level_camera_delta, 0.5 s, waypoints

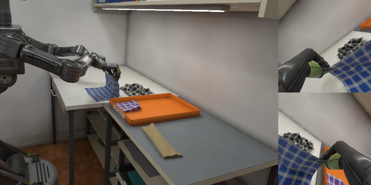R -114 383 1464, 41 89 17, 81 -45 38, 0, tips 16 39 126, 23 48 125, 7 47 125, -10 43 56, -22 42 51. L -223 385 1696, 40 90 19, -82 44 -37, 0, tips 17 -41 125, 23 -50 126, 7 -46 125, -10 -43 56, -22 -42 51. Base. Camera 1318, 2 30 95, 100 -7 0

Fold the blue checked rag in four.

R493502495500500498500t501527490i497491496m497490494r500500500l501500500 L494503495501500498500t501478491i497510496m498509495r500500500l501501501 B500500500
